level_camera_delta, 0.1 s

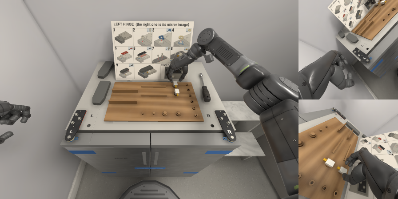R 140 410 494, 0 100 -1, -100 0 1, 30, tips 15 24 124, 24 69 126, 6 69 125, -10 40 66, -22 39 59. L -394 336 172, 0 100 0, -26 0 -97, 17, tips 17 -24 107, 17 -70 108, 6 -43 74, -10 -40 66, -21 -39 59. Base. Head 0 43. Camera 468, 0 76 65, 100 0 0

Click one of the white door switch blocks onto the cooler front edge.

R499506499501499500501t500499500i500500500m500499500l500500500 L500500500500500500501t500500499i500500500m500500500r500500499l500500500
